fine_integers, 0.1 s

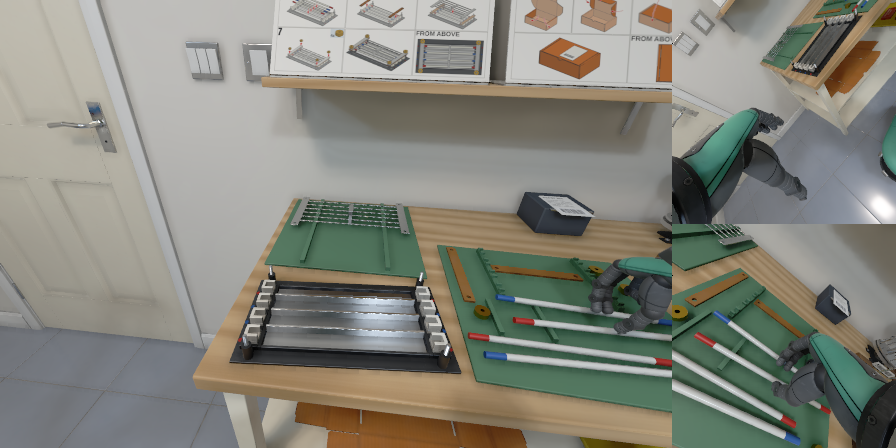R 483 -482 867, 1 5 -100, 98 -20 0, 24, tips 15 28 124, 24 66 125, 6 66 125, -10 40 66, -22 39 60. L 305 386 1011, 0 1 -100, -86 50 1, 96, tips 15 12 123, 21 -106 124, 4 -106 125, -13 -107 122, -28 -104 102. Base. Head -6 14. Camera 218 -10 1196, 86 -10 -49, -10 -99 3
48262,-48199,86689,-24062,-19693,-636,2366,1539,2760,12422,2385,6640,12546,629,6611,12496,-980,4044,6578,-2160,3920,5990,30452,38635,101072,-15628,27249,106,9600,1506,1203,12307,2106,-10568,12423,400,-10621,12529,-1251,-10690,12154,-2811,-10439,10221,0,0,0,-1049,2432

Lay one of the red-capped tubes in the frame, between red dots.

48150,-48217,85374,-24151,-19764,-450,2381,1529,2759,12417,2359,6582,12528,627,6615,12493,-984,3980,6512,-2111,3849,5930,30447,38630,101075,-15627,27247,107,9600,1506,1203,12307,2106,-10567,12423,400,-10620,12530,-1251,-10690,12154,-2811,-10439,10221,-2,10,2,-1047,2429
